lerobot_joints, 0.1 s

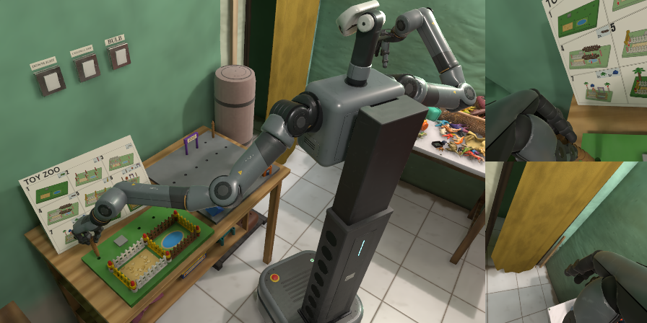R joints -28 68 66 122 -105 98 -156, 359 -451 485, 0 -1 -100, 92 -39 0, 96, tips 17 -13 122, 29 106 123, 6 107 125, -18 107 121. L joints -16 49 37 60 39 -47 13, 234 854 126, -1 2 -100, -49 -87 -1, 3, tips 17 -37 123, 24 -55 125, 6 -59 125, -14 -43 56. Torso joints 753. Base. Camera -659 782 1107, 67 -38 -64, -47 -88 3
{"right_j1.pos": -28.3, "right_j2.pos": 68.5, "right_j3.pos": 66.1, "right_j4.pos": 121.9, "right_j5.pos": -104.9, "right_j6.pos": 97.8, "right_j7.pos": -156.2, "right_grip.pos": 100, "right_thumb_x.pos": 16.9, "right_thumb_y.pos": -12.7, "right_thumb_z.pos": 121.9, "right_index_x.pos": 29.1, "right_index_y.pos": 106.0, "right_index_z.pos": 123.5, "right_middle_x.pos": 5.6, "right_middle_y.pos": 107.0, "right_middle_z.pos": 124.6, "right_ring_x.pos": -18.0, "right_ring_y.pos": 106.8, "right_ring_z.pos": 121.1, "left_j1.pos": -15.9, "left_j2.pos": 49.1, "left_j3.pos": 37.4, "left_j4.pos": 60.4, "left_j5.pos": 39.4, "left_j6.pos": -47.4, "left_j7.pos": 12.8, "left_grip.pos": 3, "left_thumb_x.pos": 16.6, "left_thumb_y.pos": -37.1, "left_thumb_z.pos": 123.3, "left_index_x.pos": 24.2, "left_index_y.pos": -54.7, "left_index_z.pos": 124.8, "left_middle_x.pos": 5.6, "left_middle_y.pos": -59.0, "left_middle_z.pos": 124.6, "left_ring_x.pos": -13.6, "left_ring_y.pos": -43.1, "left_ring_z.pos": 56.0, "t1.pos": 752.9, "forward.pos": 0.0, "left.pos": 0.0, "turn_left.pos": 0.0}

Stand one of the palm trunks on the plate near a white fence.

{"right_j1.pos": -28.3, "right_j2.pos": 68.5, "right_j3.pos": 66.1, "right_j4.pos": 121.9, "right_j5.pos": -104.9, "right_j6.pos": 97.8, "right_j7.pos": -156.1, "right_grip.pos": 100, "right_thumb_x.pos": 16.8, "right_thumb_y.pos": -12.7, "right_thumb_z.pos": 121.9, "right_index_x.pos": 29.1, "right_index_y.pos": 105.9, "right_index_z.pos": 123.5, "right_middle_x.pos": 5.6, "right_middle_y.pos": 107.0, "right_middle_z.pos": 124.6, "right_ring_x.pos": -18.0, "right_ring_y.pos": 106.8, "right_ring_z.pos": 121.1, "left_j1.pos": -15.7, "left_j2.pos": 48.8, "left_j3.pos": 37.4, "left_j4.pos": 60.1, "left_j5.pos": 39.3, "left_j6.pos": -46.8, "left_j7.pos": 12.7, "left_grip.pos": 0, "left_thumb_x.pos": 17.9, "left_thumb_y.pos": -54.2, "left_thumb_z.pos": 117.3, "left_index_x.pos": 23.2, "left_index_y.pos": -47.7, "left_index_z.pos": 122.2, "left_middle_x.pos": 5.6, "left_middle_y.pos": -48.1, "left_middle_z.pos": 119.6, "left_ring_x.pos": -13.5, "left_ring_y.pos": -43.1, "left_ring_z.pos": 55.9, "t1.pos": 752.8, "forward.pos": 0.0, "left.pos": 0.1, "turn_left.pos": 0.0}
